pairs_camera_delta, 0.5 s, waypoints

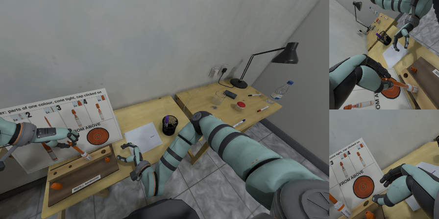R -196 192 499, -97 0 23, 16 -73 67, 31, tips 13 17 105, 18 61 105, 3 61 105. L -350 130 410, -9 63 77, -81 40 -43, 5, tips 13 -29 104, 18 -46 105, 4 -47 105. Base. Camera 614, 7 -67 -74

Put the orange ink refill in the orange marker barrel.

R: position x=+0 y=+0 z=+0 grip=+1 thumb thumb_x=+0 thumb_y=+0 thumb_z=+0 index index_x=+0 index_y=+0 index_z=+0 middle middle_x=+0 middle_y=+0 middle_z=+0 | L: position x=-1 y=+20 z=+21 rotation rx=+0.0 ry=+0.0 rz=+0.0 grip=-3 thumb thumb_x=+0 thumb_y=-2 thumb_z=+0 index index_x=+0 index_y=+1 index_z=+0 middle middle_x=+0 middle_y=+1 middle_z=+0
